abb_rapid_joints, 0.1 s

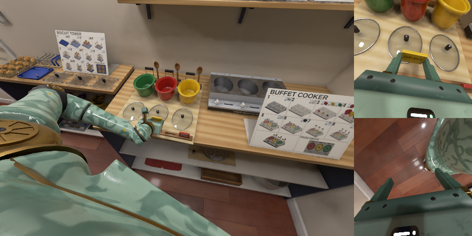R joints 28 29 -128 52 -117 20 -129, 84 -324 558, -26 0 -97, -1 100 0, 110. L joints 54 65 -104 118 9 -81 137, 428 355 912, 78 24 -58, 29 -96 -2, 55. Torso joints 429. Base. Head 30 50. Camera 105 39 1461, 56 32 -77, 50 -87 0
T_ROB_R: MoveAbsJ [28.4,29.0,-127.6,52.3,-117.5,20.4,-128.6], vmax, fine, tool0;
T_ROB_R: g_MoveTo 110.0;
T_ROB_L: MoveAbsJ [54.1,64.9,-103.9,117.6,9.1,-81.3,137.0], vmax, fine, tool0;
T_ROB_L: g_MoveTo 54.8;
Set_torso [428.7];
Set_base [0.0,0.0,0.0];
Set_head [30.1,50.0];

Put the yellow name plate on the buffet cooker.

T_ROB_R: MoveAbsJ [28.4,29.0,-127.6,52.3,-117.4,20.4,-128.7], vmax, fine, tool0;
T_ROB_L: MoveAbsJ [48.1,64.8,-103.5,121.6,3.9,-90.1,143.2], vmax, fine, tool0;
T_ROB_L: g_MoveTo 44.9;
Set_base [-0.1,0.1,0.0];
